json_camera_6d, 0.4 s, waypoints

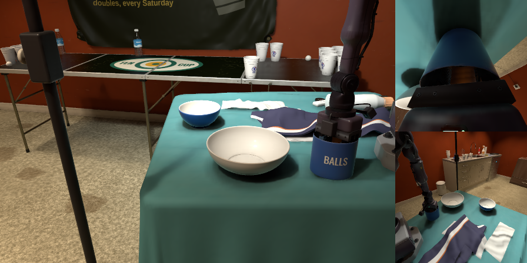R 355 54 810, 2 94 34, 53 28 -80, 47. Camera 458, -3 -91 -42
{"arm": {"position": [0.355, 0.054, 0.810], "rotation": [0.847, -0.196, 0.495, 0.532, 0.280, -0.799], "gripper": 0.047}}

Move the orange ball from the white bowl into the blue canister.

{"arm": {"position": [0.355, 0.044, 0.806], "rotation": [0.847, -0.196, 0.495, 0.532, 0.281, -0.799], "gripper": 0.047}}
